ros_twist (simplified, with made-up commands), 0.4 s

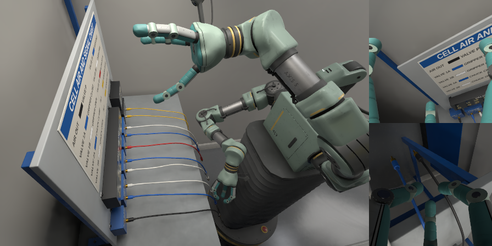R 361 113 853, 23 47 -85, 58 64 51, 26, tips 0 -21 147, 19 11 147, -19 10 147. L 655 42 1535, 98 0 -17, 0 -100 0, 142, tips 0 82 147, 71 -41 147, -71 -41 147. Base. Camera 675 392 1732, -20 -64 -74, -97 21 8

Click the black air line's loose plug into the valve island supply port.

right_twist: {linear: {x: 0.001, y: 0.037, z: -0.106}, angular: {x: 0.25, y: -0.06, z: -0.28}}
right_gripper: {position: 0.026}
right_thumb: {thumb_x: 0.000, thumb_y: 0.000, thumb_z: 0.000}
right_index: {index_x: 0.000, index_y: 0.000, index_z: 0.000}
right_middle: {middle_x: 0.000, middle_y: 0.000, middle_z: 0.000}
left_twist: {linear: {x: 0.000, y: 0.000, z: 0.000}, angular: {x: 0.00, y: 0.00, z: 0.00}}
left_gripper: {position: 0.142}
left_thumb: {thumb_x: 0.000, thumb_y: 0.000, thumb_z: 0.000}
left_index: {index_x: 0.000, index_y: 0.000, index_z: 0.000}
left_middle: {middle_x: 0.000, middle_y: 0.000, middle_z: 0.000}
cmd_vel: {linear: {x: 0.000, y: 0.000}, angular: {z: 0.000}}
